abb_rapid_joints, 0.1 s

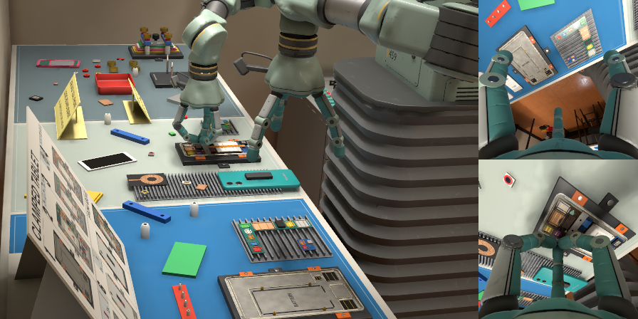R joints 85 40 -99 108 -126 95 39, 467 -185 42, 0 0 -100, -100 -2 0, 3, tips 0 -11 133, 8 4 133, -8 4 133. L joints 114 55 -102 120 -110 109 -61, 409 262 221, 0 0 -100, 0 -100 0, 142, tips 0 82 147, 71 -41 147, -71 -41 147. Torso joints 359. Base. Camera 786 1410 696, -23 -89 -39, -97 22 6
T_ROB_R: MoveAbsJ [85.4,40.2,-99.1,108.3,-126.3,95.3,39.0], vmax, fine, tool0;
T_ROB_R: g_MoveTo 3.3;
T_ROB_R: Set_thumb [0.0,-11.3,132.8];
T_ROB_R: Set_index [7.7,4.5,132.9];
T_ROB_R: Set_middle [-7.7,4.0,132.8];
T_ROB_L: MoveAbsJ [113.6,55.0,-101.7,120.4,-109.9,109.5,-61.2], vmax, fine, tool0;
T_ROB_L: g_MoveTo 142.1;
T_ROB_L: Set_thumb [0.0,82.0,146.6];
T_ROB_L: Set_index [71.1,-41.1,146.5];
T_ROB_L: Set_middle [-71.1,-41.1,146.5];
Set_torso [359.1];
Set_base [0.0,0.0,0.0];

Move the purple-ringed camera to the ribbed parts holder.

T_ROB_R: MoveAbsJ [85.4,39.6,-99.0,108.2,-126.3,95.5,39.4], vmax, fine, tool0;
T_ROB_R: g_MoveTo 6.6;
T_ROB_R: Set_thumb [0.0,4.7,119.9];
T_ROB_R: Set_index [-13.2,-7.0,111.9];
T_ROB_R: Set_middle [13.3,-7.0,111.8];
Set_base [-0.1,0.0,0.0];
